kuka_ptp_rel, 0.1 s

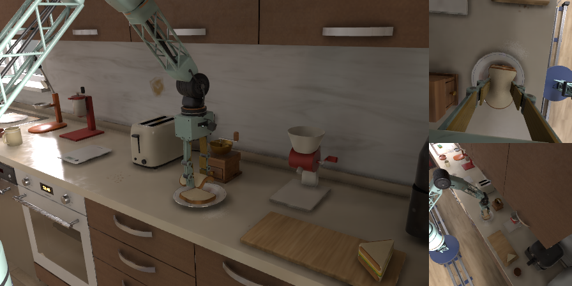R joints 13 38 105 0 37 82, 767 -166 92, 0 0 -100, -100 7 0, 60. Torso joints 171. Base. Camera -175 -943 636, 76 56 -32, 59 -81 -2

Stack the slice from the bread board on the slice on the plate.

PTP_REL {A1 0.04, A2 0.59, A3 -0.01, A4 0.00, A5 -0.53, A6 -0.04}
GRIP(60.1)
